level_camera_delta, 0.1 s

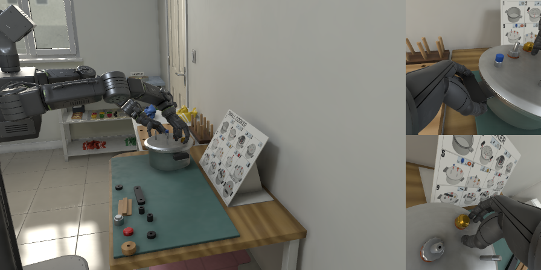R -96 491 1340, -1 100 0, 80 1 -60, 35, tips 12 16 105, 20 63 106, 5 63 105, -8 33 56, -18 32 50. L -216 533 1487, 27 77 -58, -90 -1 -43, 60, tips 13 -10 104, 18 -82 105, 3 -83 105, -10 -78 102, -23 -79 90. Base. Camera 624, 0 33 94, 100 0 0

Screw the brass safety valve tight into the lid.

R501499500500495500502t500498500i500501500m500502500r500500500l500500500 L500500500500500500485t500488499i500507501m500502500r501501500l500500500 B500500500
